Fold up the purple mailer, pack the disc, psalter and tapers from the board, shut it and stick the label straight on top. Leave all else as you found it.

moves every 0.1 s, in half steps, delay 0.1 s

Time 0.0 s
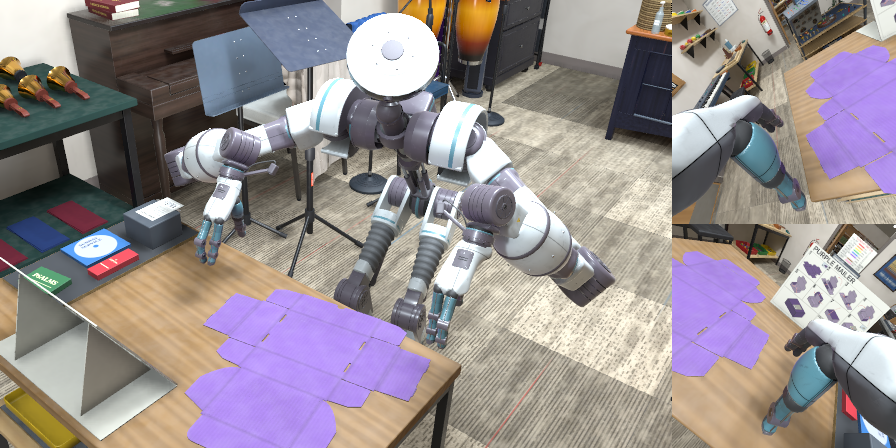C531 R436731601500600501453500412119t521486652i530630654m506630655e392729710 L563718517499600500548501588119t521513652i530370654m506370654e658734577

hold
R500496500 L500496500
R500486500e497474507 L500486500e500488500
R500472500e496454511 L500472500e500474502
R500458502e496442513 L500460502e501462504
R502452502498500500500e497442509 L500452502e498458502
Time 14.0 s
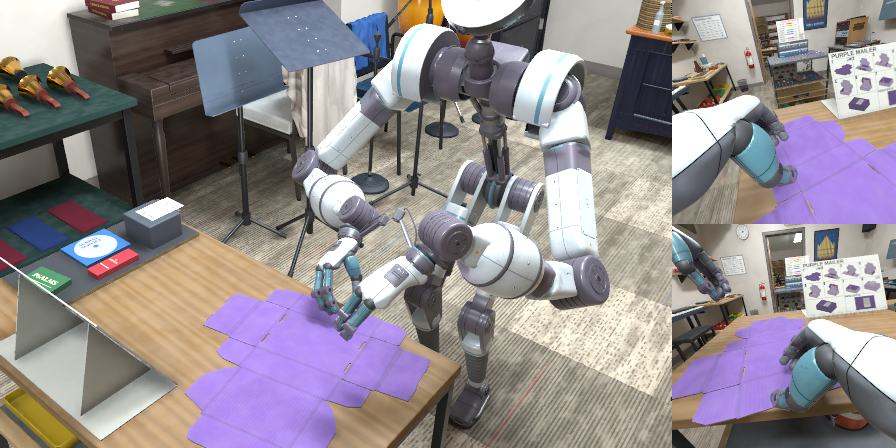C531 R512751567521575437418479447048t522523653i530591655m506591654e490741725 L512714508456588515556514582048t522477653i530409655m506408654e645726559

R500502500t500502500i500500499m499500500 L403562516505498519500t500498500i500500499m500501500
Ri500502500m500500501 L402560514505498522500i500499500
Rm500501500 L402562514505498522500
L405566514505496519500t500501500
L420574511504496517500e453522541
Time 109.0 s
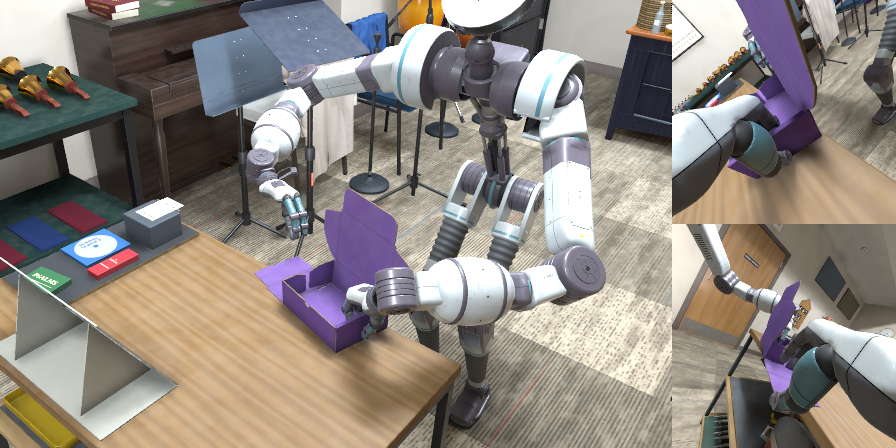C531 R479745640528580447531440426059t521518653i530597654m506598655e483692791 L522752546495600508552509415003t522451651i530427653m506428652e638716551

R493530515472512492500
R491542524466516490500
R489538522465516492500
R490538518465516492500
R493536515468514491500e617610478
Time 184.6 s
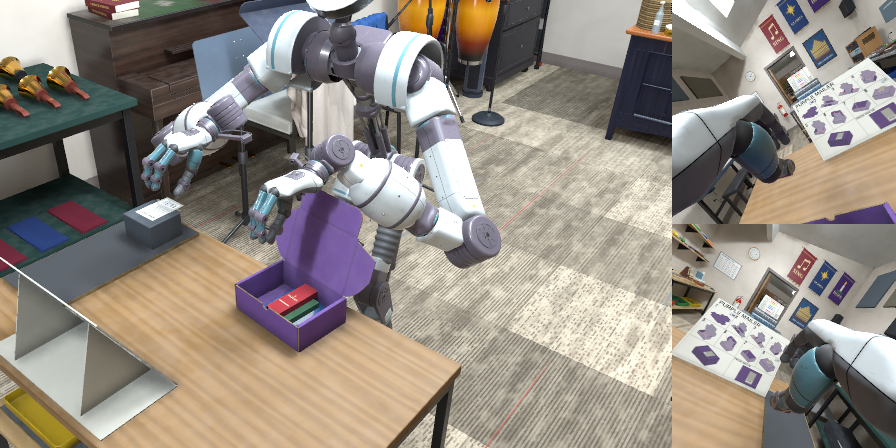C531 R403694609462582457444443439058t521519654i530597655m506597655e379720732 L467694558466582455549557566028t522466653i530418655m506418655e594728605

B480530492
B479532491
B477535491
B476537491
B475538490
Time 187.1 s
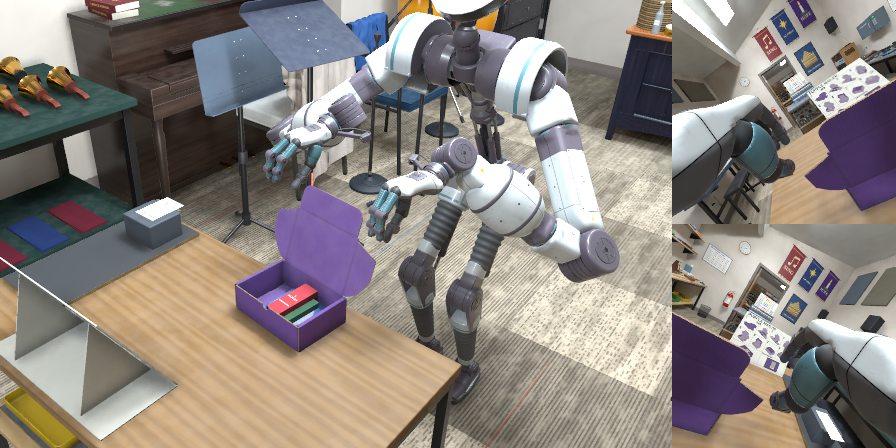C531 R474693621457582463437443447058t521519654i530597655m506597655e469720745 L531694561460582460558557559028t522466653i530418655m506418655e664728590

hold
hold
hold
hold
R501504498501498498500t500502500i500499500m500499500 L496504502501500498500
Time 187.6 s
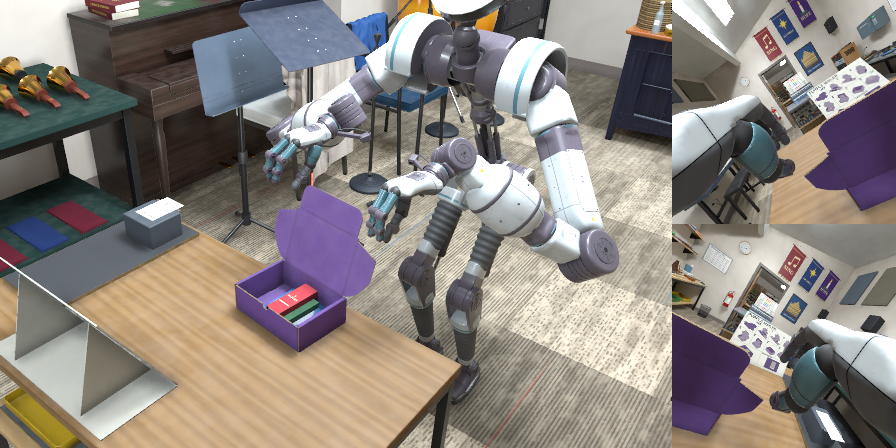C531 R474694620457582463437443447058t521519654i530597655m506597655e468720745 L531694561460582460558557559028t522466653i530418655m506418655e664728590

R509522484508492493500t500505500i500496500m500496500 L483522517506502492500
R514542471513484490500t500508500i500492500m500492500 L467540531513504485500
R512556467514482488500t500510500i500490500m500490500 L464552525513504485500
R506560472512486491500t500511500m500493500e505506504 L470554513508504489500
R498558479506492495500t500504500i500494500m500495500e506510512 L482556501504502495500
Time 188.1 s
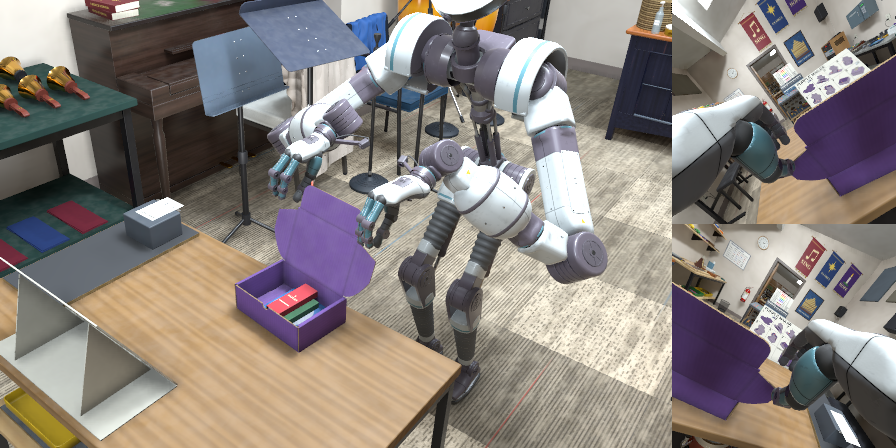C531 R477703615466588467439453437040t522528654i530588655m506588655e469721744 L525703566466588467564547561028t522466653i530418655m506418655e657730590

R492556484t500504500i500495500m500496500e510514517 L489554492
R490552487t500502499i500496499m500498499e511516518 L490548490
R490542490t500509498i499493498m500496499e511512516 L490540490
R492526494t500501500i500499500m500499500e507508510 L494524495
Rt500503499i500498500m500498500e504504505
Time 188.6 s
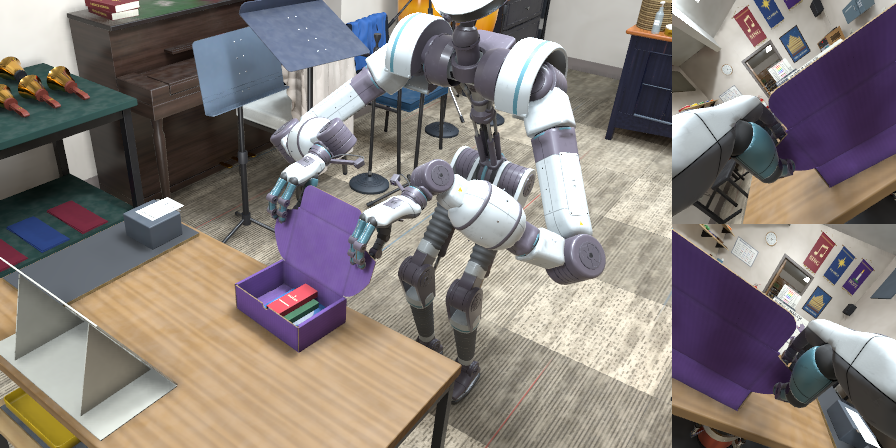C531 R475716612468589468440455434024t522536652i530580654m506582654e472724747 L522715564468589468564545561028t522466653i530418655m506418655e658733594

Rt500497501i500503501m500501501 L500500500
hold
hold
Rt500499500
hold
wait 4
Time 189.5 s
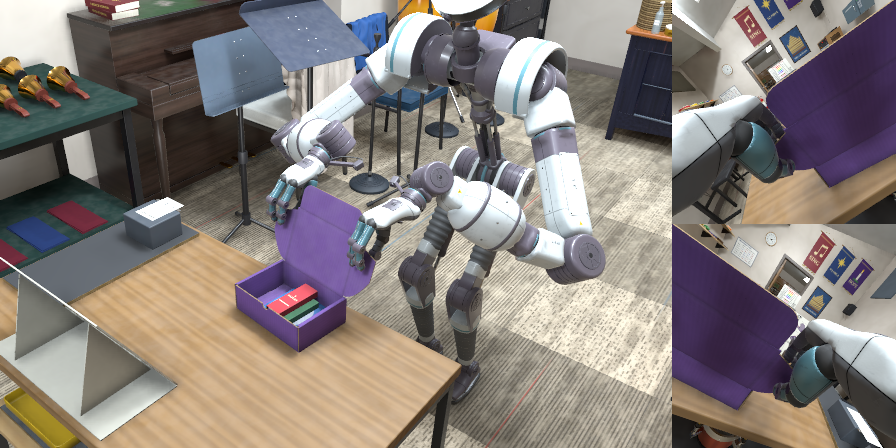C531 R474716611468589467440455434028t521534653i530582655m506583655e472724748 L522715564467589468564546561028t522466653i530418655m506418655e658734595

R504502495498504499500t500503500i500496500m500496500 L502500501500498500500t500496500i500503500m500504500
R508502493498508499500t500505500i500495500m500494500 L503498502502496501500t500495500i500505500m500505500
Ri500494500m500494500 L503500502t500495500m500505500
R501500498t500504500i500494500m500494500 L503500500t500495500i500505500m500505500
Rt500504500i500494500m500494500 Lt500495500i500505500m500505500
Rt500504500i500494500m500494500 Lt500495500i500505500m500505500
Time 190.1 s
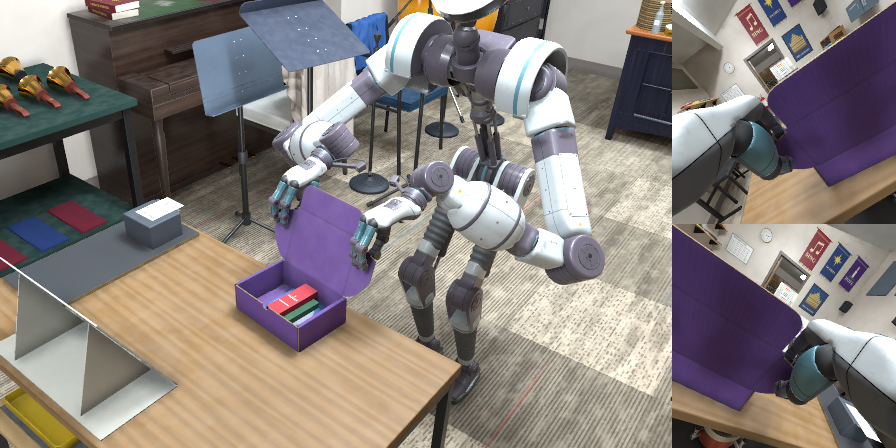C531 R475717611468589468437454437017t522539653i530576655m506576655e473726745 L523715564467589468563546563017t522461653i530423655m506424655e658734595

Rt500504500i500494500m500494499 Lt500495500i500505500m500505500
Rt500504500i500494499m500494499 L500500500498502499500t500495500i500505500m500505500
R498500496502488501500t500504500i500494500m500494500 L498500499497512498500t499495500i500505500m500506500
R495498494502474504500t499504500i500496500m500496500 L495498496494522498500t499495500i500506500m500506500
R491496496504466505500t499502500i500501500 L495498494490530497500t500499500i500502500m500501500
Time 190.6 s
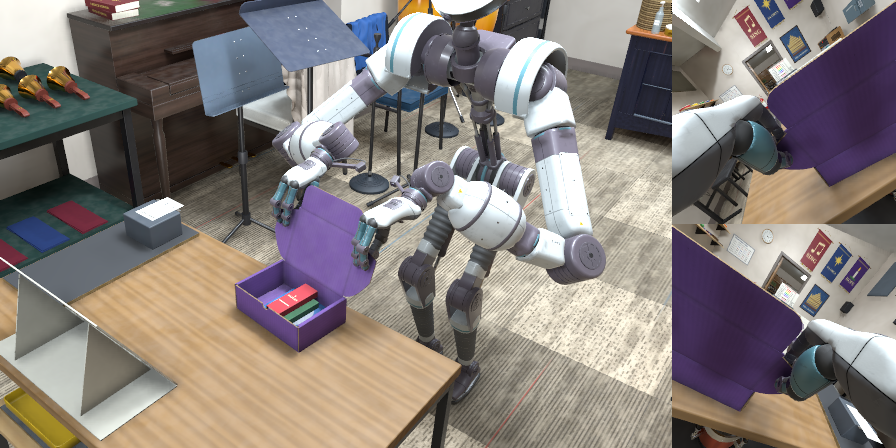C531 R475717610468589467439454435002t522545653i530567655m506567655e473725746 L522715564467589468565546560002t522454654i530431655m506432655e659733594

R491496496504462505500t501509497i500494497m500498498e466454549 L495498494488534496500t501490496i499506497m500502498
R492496494504460505500t502519493i499487494m501495497e464448548 L493500492490536497500t503479491i499512494m500505496e549448467
R492496494502460507500t503526489i499481492m501493496e467446545 L493498492488538499500t503473488i499517492m500507495
R493496492504460505500 L495498494488538499500
R494496491504458505500i500481492m500493497 L494498495491538498500t503475490i499517493m501507497
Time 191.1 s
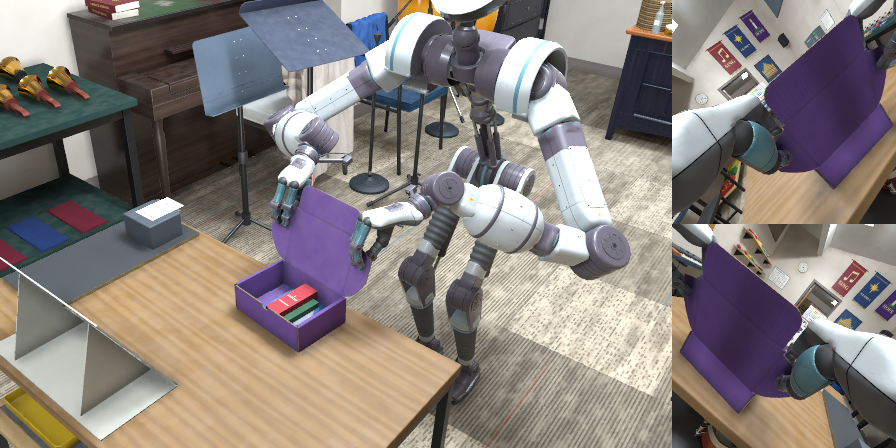C531 R474716608475589461466455418000t522547653i529566655m506564653e465714757 L520714563461587469581549534000t522451653i530432654m505435653e670722587

R496494489505458504500 L491496496491538498500t503476490
R497496490505458504500 L492498497491538498500
R498496489505460504500 L492498497491538498500
R498496489505460504500 L492496497493538500500
R500496487505460504500 L491496498494538498500
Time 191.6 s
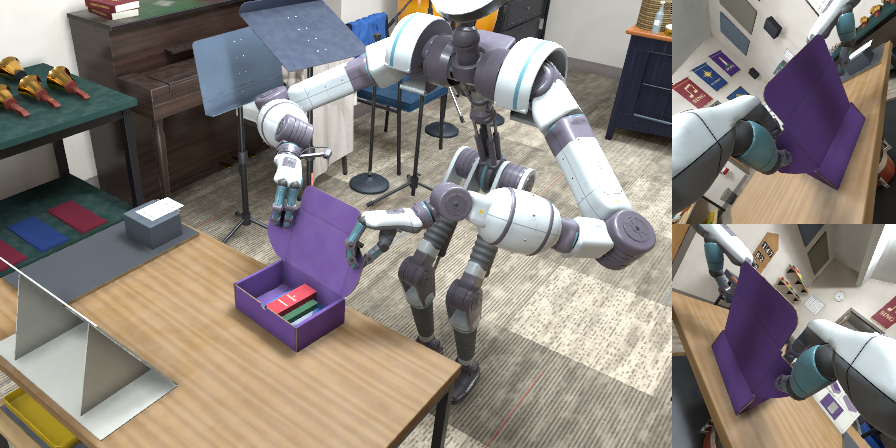C531 R473715606484590459500458409000t522547653i532565654m506563654e457700762 L518714562453585475588548500000t521451652i528432654m506435653e677707578

R501498488506460502500 L491496498494538498500
R501498488508460503500 L490498500494538498500
R501498488508460503500 L490498500496538499500
R502498487508460503500 L490498500497540498500
R504498488508460503500 L489498502495540496500
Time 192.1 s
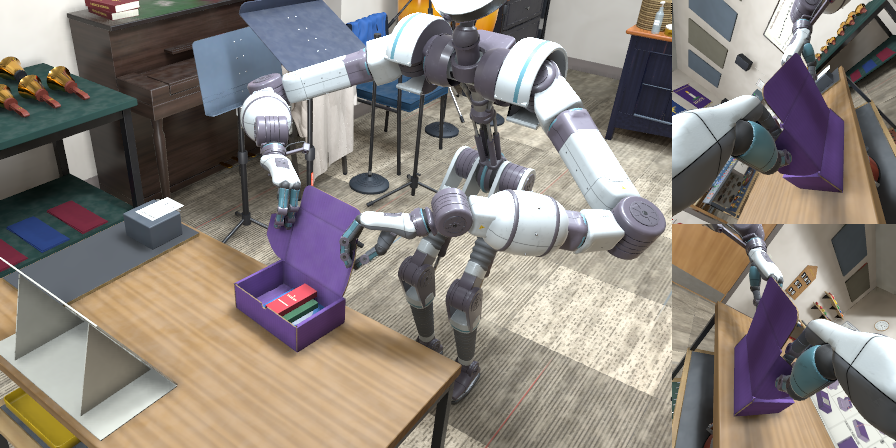C531 R473714603494592460534464413000t522546653i532564654m506563654e452688758 L516713562448584486583546469000t521451652i528432654m506435654e676696572

R507498488506460505500 L489498504495538496500
R507498488506460505500 L491498506497538498500
R508498489508460503500 L491498506497540498500e446508492
R508498489509460504500t504526490m501492496 L489500504498540496500
R508500489510460507500 L488500506496538495500
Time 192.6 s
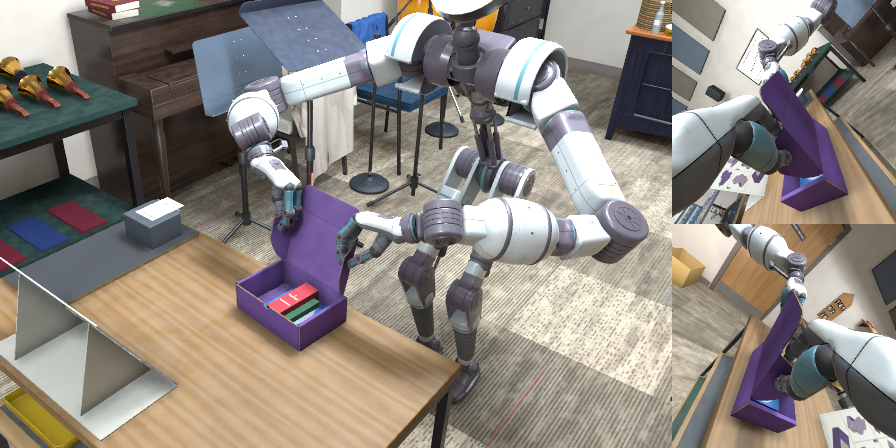C531 R474714600503594465564471429000t522546653i532564654m506564654e451687746 L514713563447585499568542440000t521451652i528432654m506434654e664697570

R508500489510460507500 L490500507496538495500
R510500490510462507500e502486434 L491500508496538495500
R512500491510462507500 L491500508496538492500
R510500493511462508500 L491500508494538491500
R510502493510464510500 L491500508494538491500
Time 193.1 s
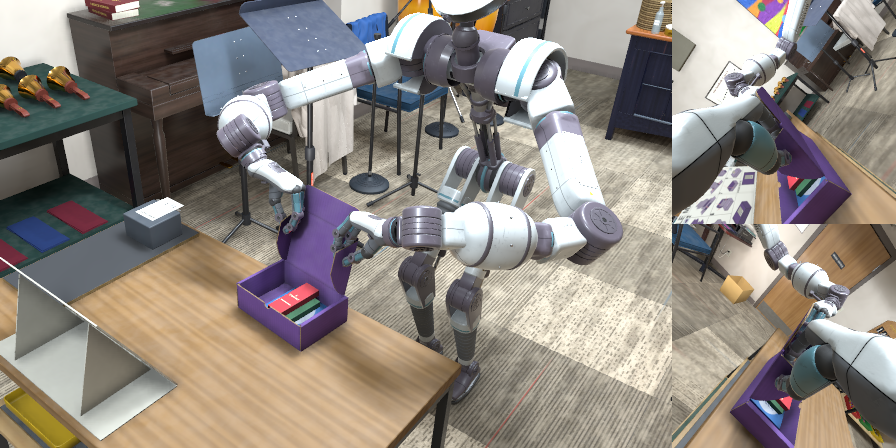C531 R476714598507596473586481454000t522546653i532564654m506564654e452685731 L511713564453587512546536419000t521451652i528432654m506433655e648697568

R509502494507472508500 L493500510494536491500e432476492
R508502496506480505500 L491498508494534491500
R506500499505488504500 L493498510496528492500m501510495
L494500508498520493500
R503502500
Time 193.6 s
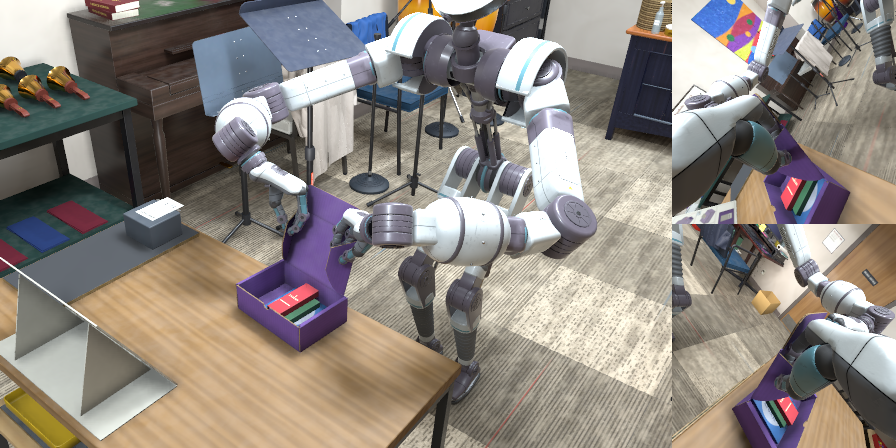C531 R478714597507598480595487473000t523547653i532565654m506564654e453682720 L510712566463591520521529407000t521451652i528433654m506432655e633692566

hold
hold
Rt502519493i497486494m500494497 Lt502482493i501513495m500508496
Rt501507498i499495498m500498499 Lt501494498i500504499m500503499
Rt500499500i501500500m500501500 Lt500501500i499500500m500499500
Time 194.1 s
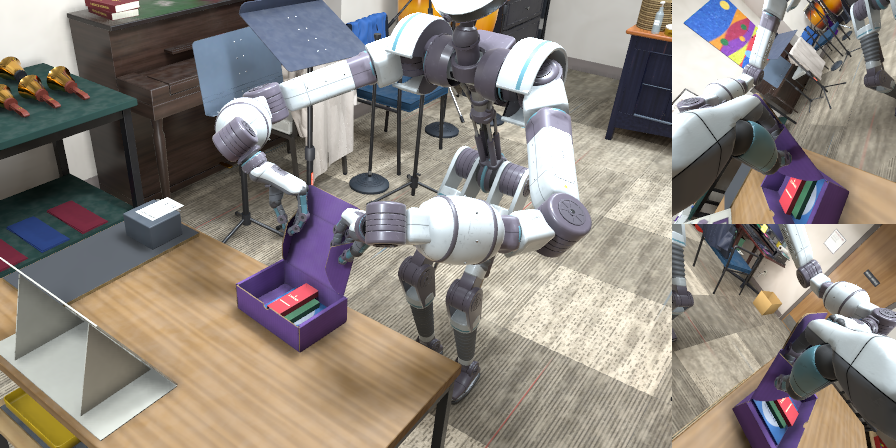C531 R478714597507598480596487473000t523547653i532565655m506564654e453682720 L510712566465592520518528406000t521451653i529433654m507432655e630691566

Ri501501500 Li499499500
Rm500501500 Li500499500m500499500
Rt499500500i500501500m500501500 Lt499499500i500499500m500499500
Rt499498500i500503500m500503500 Lt499501499i500497500m500497500
Rt498494499i500512500m500509500 Lt499505499i500493500m500492500
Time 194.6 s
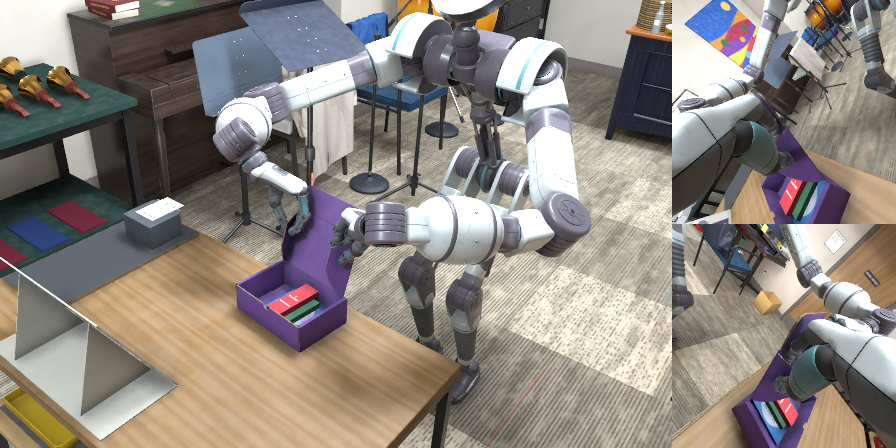C531 R478714597507598480596488474002t524543653i533566655m506566654e453682720 L510712567465591521518528406004t522455653i528431655m507431655e630691566

Rt497490499i500516500m500513500 Lt499510499i501490500m500490500
Rt497486499i497518499m500514500 Lt500515499i501488500m500489499
Rt497484499i497518498m500513500 Lt500517499i501488500m499489499
Rt497485499i496517498m500510500 L500502500t500516499i501491500m499491500
Rt498489499i496512498 Lt500511500
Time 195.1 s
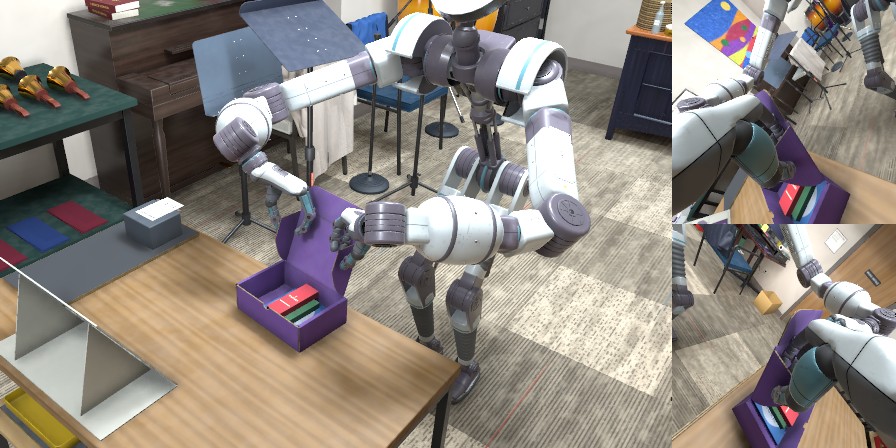C531 R478714597507598480596488473041t521525652i530589653m506584654e453682719 L510712567466592521518528406037t522473652i529415654m506416654e630691566

Ri497506500
Rt501510500i500500501m500498500 Lt499502501
Rt502523499i502490501m500494499 Lt500499501m500501500
Rt503532496i502483500m500491498 Lt500489500i500505499m500503499
Rt502527494i501484498 Lt501480498i500510498m500505498
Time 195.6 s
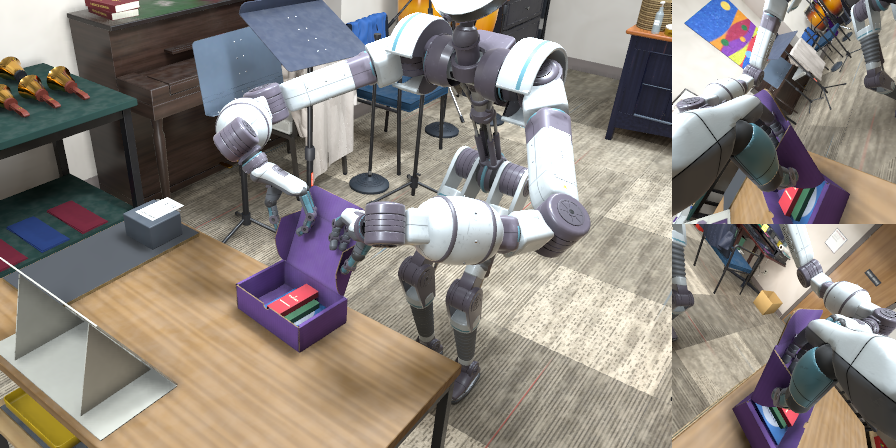C531 R478714597507598480596488473037t522531652i529592653m506584654e454682719 L510713567466592521518528406048t522481653i530412654m506413654e630691566

Rt501517496i501490499m500494499 Lt501475496i500513497m500507498
Rt498481504i501506502m500509502 Lt501484497i500507498m500504499
Rt497472506 Lt499507502i500490502m500495502
Rt497471505 Lt498515503m500493502
Rt498482501 Lt498516503
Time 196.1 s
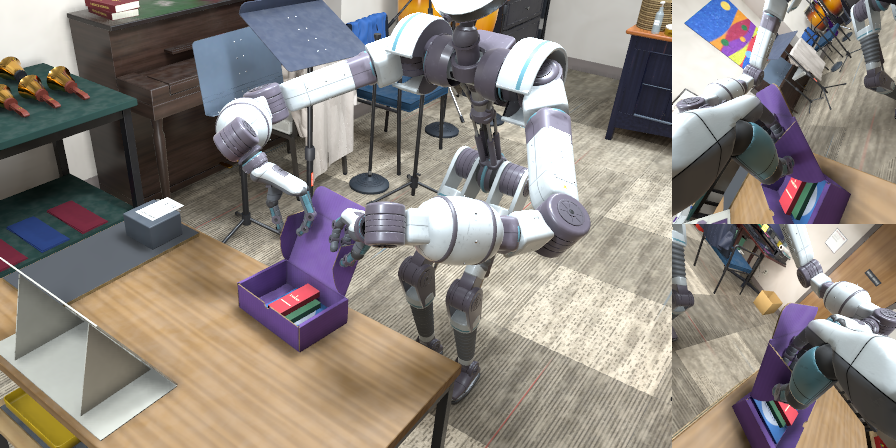C531 R478714597507598480596488474040t521527653i530587654m506587654e453682719 L510713567466592521518528406028t522465652i530418653m506416654e630691566

Rt499491500 Lt499510501
Rt500498500 Lm500499500
Rt500503500 Lt500502500
R500500500498502499500t500506500 Lt500499500
R498496503498512496500t500508500 L504498498503488502500t500497500
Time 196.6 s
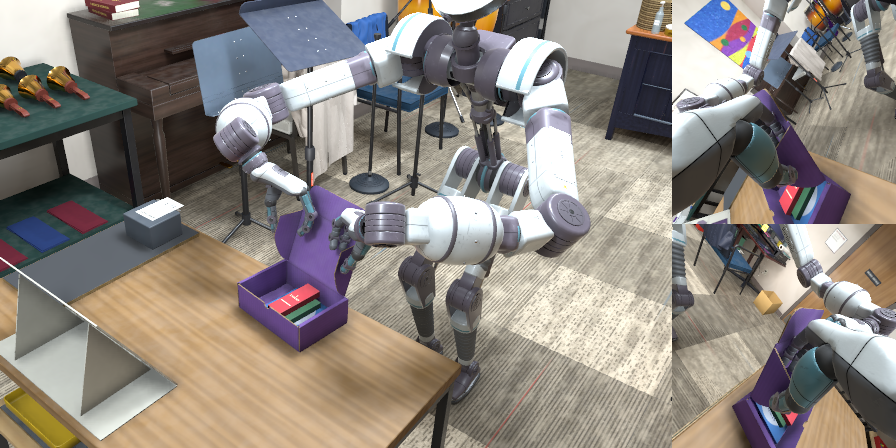C531 R478714597507598480596488473052t521516654i530588655m506588654e454682719 L510713567466592521518528406047t521479654i530412654m506412654e630691566

R496494505496524492500t500509499 L506494495506476505500t500496500
R495490506494532491500t501508499 L512490494508468506500t499495500
R493488510493534490500t500507499e492506558 L511488496510464507500t499495500
R494480511492536491500t500506499e490500564 L512484497508462509500
R497476515492538491500e490498564 L516478499507462508500t500496500
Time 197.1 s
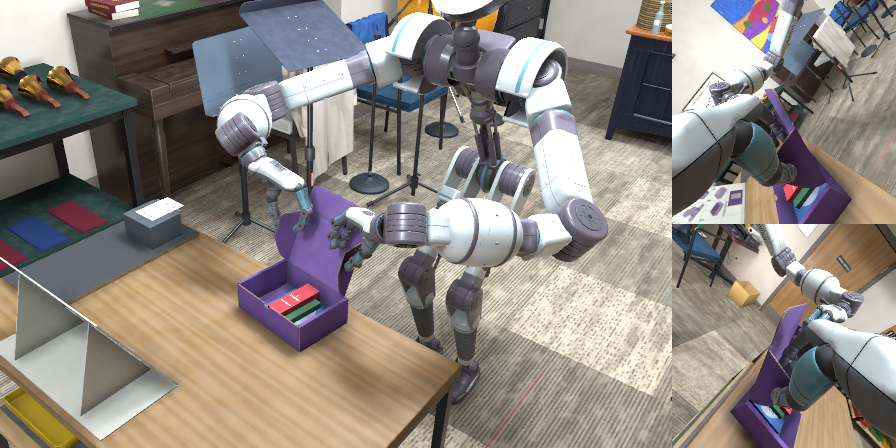C531 R477712598508596474585480452041t521527653i530588655m506588654e452684729 L511710566458589517539535415042t521474654i530412654m506412654e640694567

R500472517493538492500t500503500 L518470503505462506500e579496501
R501464518493536492500 L518462503505462506500t500498499e578488503
R501464518493536492500t500500501 L518464503505462506500e574486505
R499470519493536490500t500498500 L519470501508464506500t500500499
R494484518495534484500 L518484496516466502500t500501500
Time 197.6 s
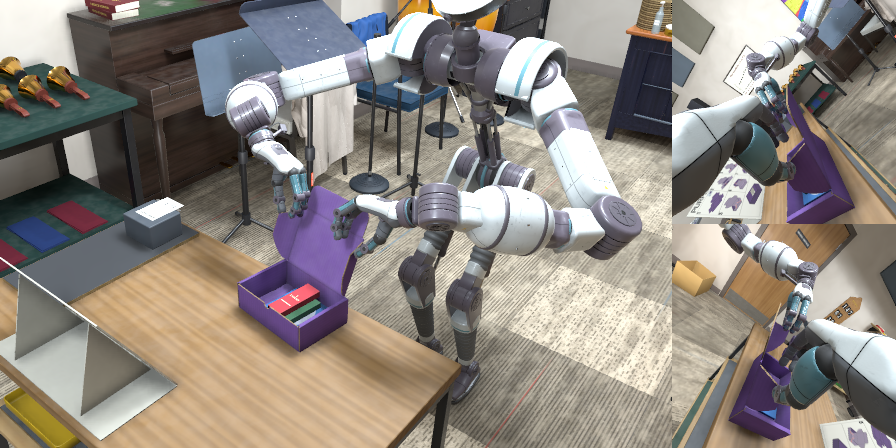C531 R477703602504594467563472427039t521530653i530588655m506588654e450682745 L515702565450587505564541435039t521471653i530412654m506412654e660693567

R487498518497530478500 L517498487524470501500
R481506516496528475500 L513504482529472501500
R481506516496528475500 L513508482529474501500
R484506515497528473500 L516506482527474500500
R484506518497528473500 L518506486528474499500
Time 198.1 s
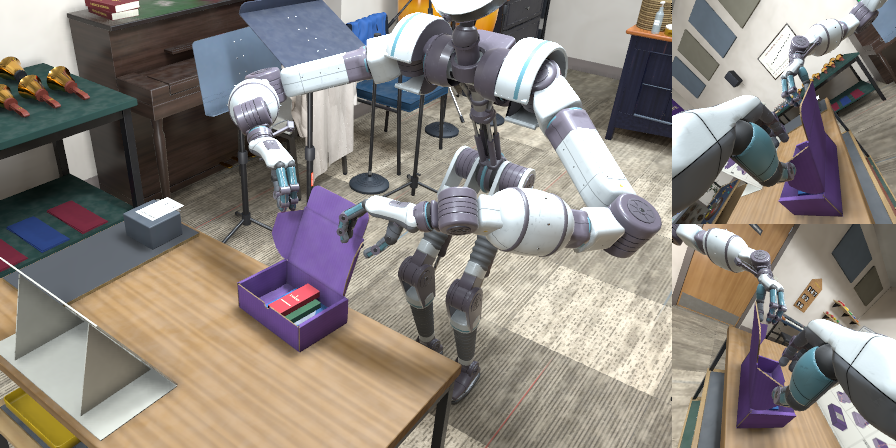C531 R473703607513592462534460415040t521528653i530588655m506588654e450683758 L519701562448585511578552464040t521472653i530412654m506412654e671693569

R484506518496528475500 L517504483528474499500e540488507
R483506517498528476500 L516506485527474500500
R484506515499528474500 L516506482527472500500
R483506517497528473500e505492541 L516508485528472499500
R484508518496528475500 L517506483528474499500
